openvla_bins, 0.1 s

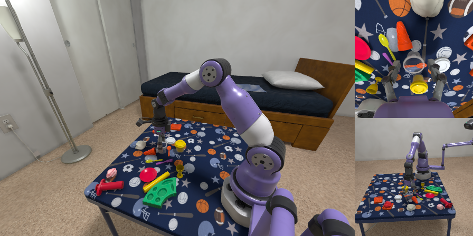R -71 125 608, 0 88 47, 5 -47 88, 62. Camera 925, 0 -88 -47

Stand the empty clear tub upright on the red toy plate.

128 128 128 128 128 128 121
